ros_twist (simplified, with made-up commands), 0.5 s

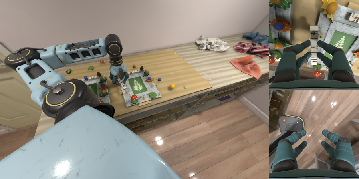R 308 -398 970, 0 0 -100, 19 -98 0, 40, tips 18 -28 131, 19 28 131, -19 28 131, -19 -28 131. L 296 381 935, 0 1 -100, 98 -21 0, 14, tips 18 15 130, 19 -15 131, -19 -15 130, -19 15 130. Base. Head 46 53. Camera 103 53 1343, 41 43 -80, 72 -69 0

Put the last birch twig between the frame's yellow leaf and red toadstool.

right_twist: {linear: {x: 0.001, y: 0.000, z: 0.000}, angular: {x: 0.00, y: 0.00, z: 0.00}}
right_gripper: {position: 0.040}
right_thumb: {thumb_x: 0.000, thumb_y: 0.000, thumb_z: 0.000}
right_index: {index_x: 0.000, index_y: 0.000, index_z: 0.000}
right_middle: {middle_x: 0.000, middle_y: 0.000, middle_z: 0.000}
right_ring: {ring_x: 0.000, ring_y: 0.000, ring_z: 0.000}
left_twist: {linear: {x: 0.011, y: -0.033, z: -0.021}, angular: {x: 0.00, y: 0.01, z: -0.33}}
left_gripper: {position: 0.000}
left_thumb: {thumb_x: 0.000, thumb_y: 0.000, thumb_z: 0.000}
left_index: {index_x: 0.000, index_y: 0.000, index_z: 0.000}
left_middle: {middle_x: 0.000, middle_y: 0.000, middle_z: 0.000}
left_ring: {ring_x: 0.000, ring_y: 0.003, ring_z: 0.001}
cmd_vel: {linear: {x: 0.000, y: 0.000}, angular: {z: 0.000}}
head: {pan: 0.00, tilt: 0.00}
